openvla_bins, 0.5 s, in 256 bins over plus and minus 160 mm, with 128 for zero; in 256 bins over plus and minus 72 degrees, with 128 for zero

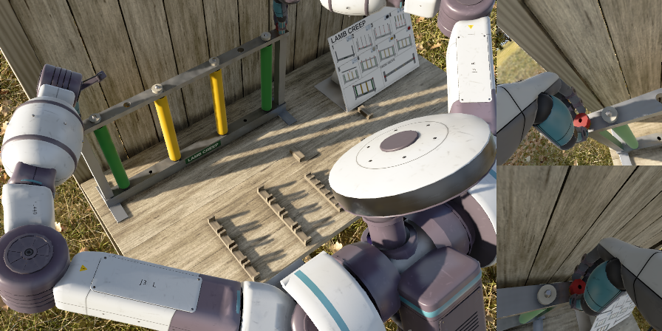R 108 -460 1505, 3 60 80, -1 -80 60, 25, tips 21 31 153, 34 77 155, 9 77 154. L -483 -116 1264, 3 61 79, 73 53 -43, 24, tips 21 -35 153, 34 -81 154, 9 -78 154. Base. Camera 1326, -4 -60 -80

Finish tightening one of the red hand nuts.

128 128 128 129 138 141 19 129 130 127 128 127 127 128 127 128 128 128 128 128 128 128 19 128 128 128 128 128 128 128 128 128 128 128 128
